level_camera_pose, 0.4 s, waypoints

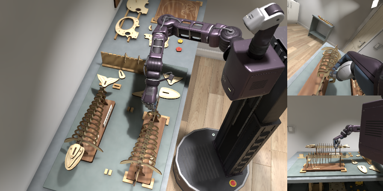R 49 1074 693, 13 98 -16, -35 -11 -93, 0, tips 13 34 105, 14 45 105, 6 38 52, -8 35 47, -18 35 43. Base. Camera 1289, 0 81 58, 100 0 0
R512768423513598484465489407000t500500500i500500500m500500500r500500500l500500500 B500500500

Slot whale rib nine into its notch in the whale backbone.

R511771419512598484465489407000t502511496i502489496r500499501
